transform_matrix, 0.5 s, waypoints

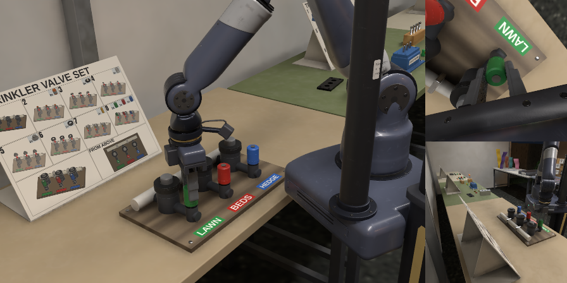R 177 393 86, 0 0 -100, -100 9 0, 29. Base. Camera -670 701 646, 82 -36 -44, -42 -91 -5
matrix: -0.094 -0.996 0.001 0.177 -0.996 0.094 -0.004 0.393 0.004 -0.001 -1.000 0.086; gripper: 0.029
base: 0.000 0.000 0.000

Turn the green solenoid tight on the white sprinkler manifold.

matrix: -0.932 -0.362 0.002 0.178 -0.362 0.932 0.003 0.394 -0.003 0.002 -1.000 0.086; gripper: 0.021
